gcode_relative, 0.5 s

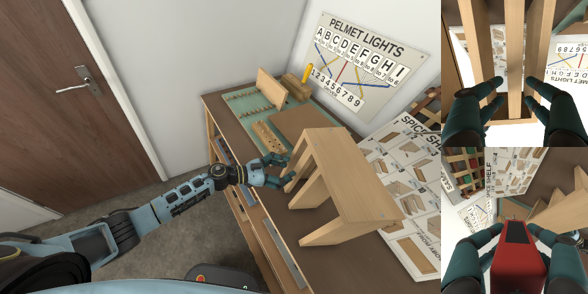R 366 -398 467, 63 1 -78, -60 64 -47, 33, tips 20 -23 130, 19 27 130, -19 24 130, -19 -25 131. L 449 -162 161, 25 -97 1, 97 25 1, 35, tips 18 25 131, 19 -25 131, -19 -25 131, -19 25 131. Base. Head 8 52. Camera 126 7 656, 61 9 -79, 14 -99 0

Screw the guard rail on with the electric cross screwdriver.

T1 G91 G1 X0.0 Y-0.1 Z0.6 A0.0 B0.0 C0.0 S18.7
T2 G91 G1 X0.5 Y0.4 Z-0.1 A0.0 B0.0 C0.0 S34.9
